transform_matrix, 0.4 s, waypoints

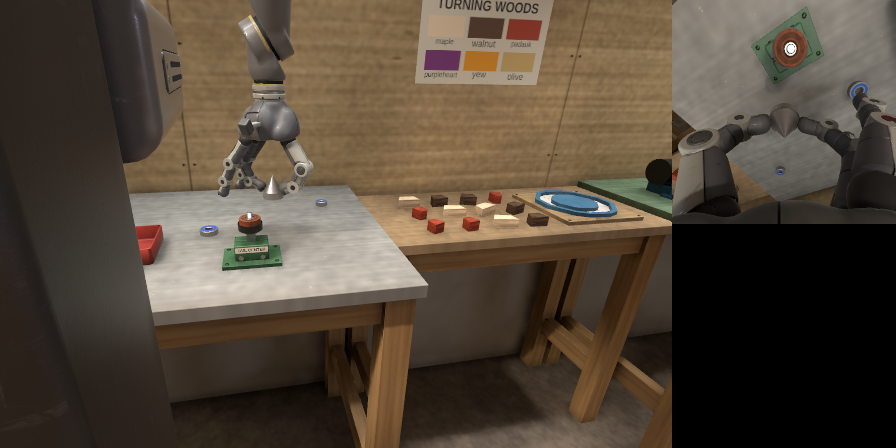R 514 -228 936, -1 1 -100, 60 80 0, 33, tips 0 -29 159, 30 98 175, 0 27 161, -30 97 175. Camera -229 -138 1169, 88 -27 -38, -28 -96 2
matrix: -0.798 0.603 -0.007 0.514 0.603 0.798 0.005 -0.228 0.009 0.000 -1.000 0.936; gripper: 0.033; thumb: 0.000 -0.029 0.159; index: 0.030 0.098 0.175; middle: 0.000 0.027 0.161; ring: -0.030 0.097 0.175

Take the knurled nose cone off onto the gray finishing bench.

matrix: -0.324 0.946 -0.003 0.548 0.946 0.324 -0.001 -0.257 0.000 -0.003 -1.000 0.867; gripper: 0.018; thumb: 0.000 -0.006 0.145; index: 0.030 0.095 0.176; middle: 0.000 -0.009 0.139; ring: -0.030 0.095 0.176
